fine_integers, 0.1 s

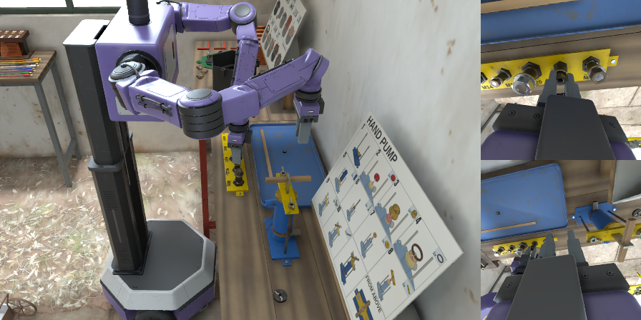R 526 -242 272, 0 0 -100, 9 -100 0, 26. L 346 -85 64, 0 0 -100, -21 -98 0, 18. Base. Camera 339 -1198 931, 1 79 -62, 100 0 2
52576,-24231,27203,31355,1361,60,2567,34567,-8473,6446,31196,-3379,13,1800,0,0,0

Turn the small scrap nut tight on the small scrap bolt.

52564,-24207,27261,31347,1363,69,2567,34523,-8422,6432,28790,-12626,-107,0,13,1,3
